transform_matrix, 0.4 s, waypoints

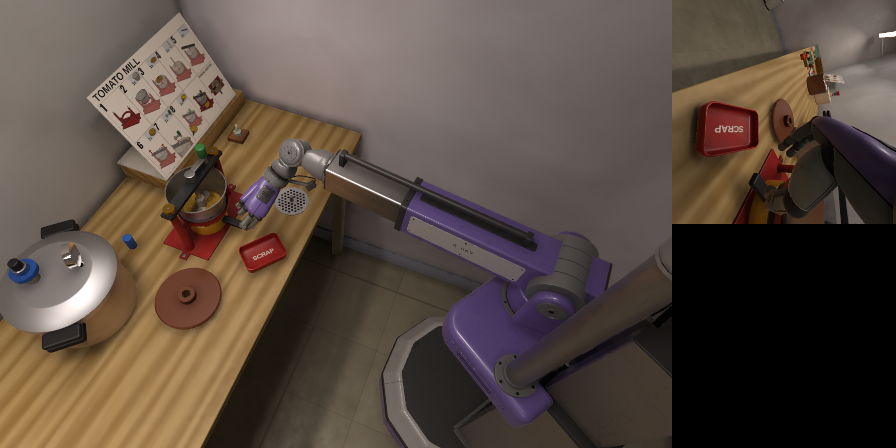R 643 449 117, 44 31 -84, -58 82 0, 50, tips 15 15 122, 24 81 123, 6 81 123, -9 32 78, -18 33 70. Base. Camera -12 622 1069, 45 -31 -84, -55 -84 2
matrix: -0.691 -0.576 0.437 0.643 -0.486 0.818 0.309 0.449 -0.535 0.001 -0.845 0.117; gripper: 0.050; thumb: 0.015 0.015 0.122; index: 0.024 0.081 0.123; middle: 0.006 0.081 0.123; ring: -0.009 0.032 0.078; little: -0.018 0.033 0.070
base: 0.000 0.000 0.000

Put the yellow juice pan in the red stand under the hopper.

matrix: -0.692 -0.576 0.435 0.628 -0.487 0.817 0.308 0.439 -0.533 0.002 -0.846 0.135; gripper: 0.069; thumb: 0.015 0.005 0.122; index: 0.024 0.090 0.123; middle: 0.006 0.090 0.123; ring: -0.008 0.031 0.077; little: -0.018 0.033 0.071
